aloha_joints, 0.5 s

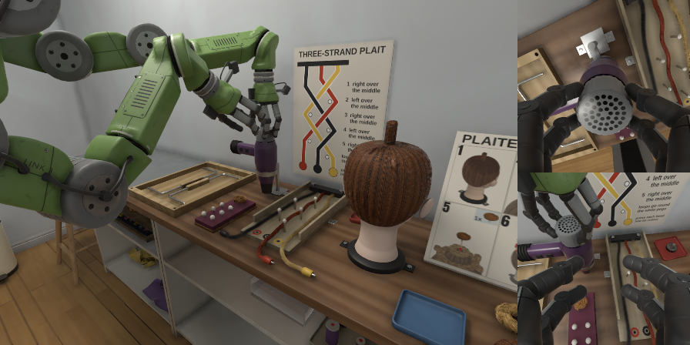R joints -21 -30 69 95 16 -103 137, 551 -91 281, 77 1 -64, 0 -100 -1, 40, tips 18 -28 147, 18 28 146, -18 28 147, -18 -28 147. L joints -20 69 16 13 138 121 -130, 677 -25 226, -1 0 -100, -32 -95 0, 41, tips 19 29 146, 18 -28 146, -18 -28 146, -18 29 146. Torso joints 688. Base. Camera 46 -636 419, 65 67 -35, 71 -71 -4
[-0.356, 1.205, 0.272, 0.229, 2.416, 2.115, -2.268, 0.33, 0.019, 0.029, 0.146, 0.018, -0.028, 0.146, -0.018, -0.028, 0.146, -0.018, 0.029, 0.146, -0.370, -0.527, 1.201, 1.656, 0.282, -1.794, 2.398, 0.32, 0.018, -0.028, 0.147, 0.018, 0.028, 0.146, -0.018, 0.028, 0.147, -0.018, -0.028, 0.147, 0.688, 0.000, 0.000, 0.000]

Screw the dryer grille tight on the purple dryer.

[-0.354, 1.232, 0.315, 0.108, 2.465, 2.034, -2.824, 0.45, 0.019, 0.039, 0.146, 0.018, -0.039, 0.147, -0.018, -0.039, 0.146, -0.018, 0.038, 0.146, -0.370, -0.527, 1.201, 1.656, 0.282, -1.794, 2.397, 0.32, 0.018, -0.028, 0.147, 0.018, 0.028, 0.146, -0.018, 0.028, 0.147, -0.018, -0.028, 0.147, 0.688, 0.000, 0.000, 0.000]
